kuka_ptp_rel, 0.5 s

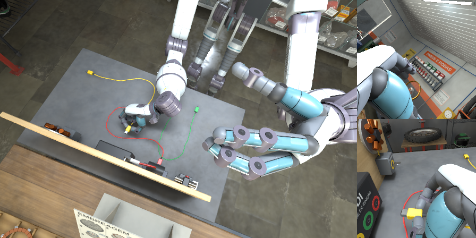R joints 43 -1 -22 94 -43 -100 116, 786 -153 69, 59 -6 -80, -9 -100 1, 4, tips 23 40 133, 27 72 136, 9 56 78. L joints 74 27 -8 101 80 -49 59, 789 142 706, 9 -99 6, -95 -10 -30, 119, tips 21 13 152, 30 -130 154, 6 -130 154. Torso joints 499. Camera 933 111 935, -33 -9 -94, -48 87 8

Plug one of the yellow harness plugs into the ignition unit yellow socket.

R: PTP_REL {A1 4.61, A2 -0.10, A3 -3.71, A4 -7.50, A5 5.98, A6 2.06, A7 -0.37}
R: GRIP(0.0)
L: PTP_REL {A1 -0.11, A2 0.01, A3 0.01, A4 0.05, A5 0.00, A6 0.02, A7 0.00}
